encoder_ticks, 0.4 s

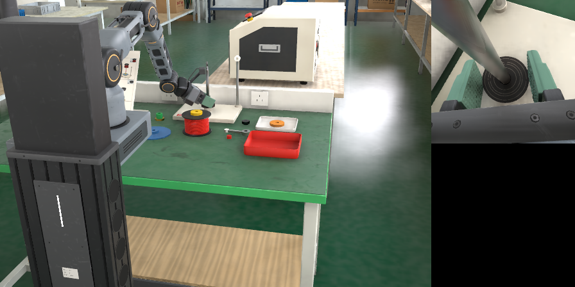R joints 4 65 85 -104 44 -35, 646 -171 63, 46 -71 -53, -84 -54 -1, 54. Torso joints 571. Base. Camera -1170 -646 651, 90 22 -38, 23 -97 -2
2097,2788,3009,860,2548,1649,54,571,0,0,2048

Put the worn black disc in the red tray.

2097,2738,3039,879,2543,1621,50,571,0,0,2048
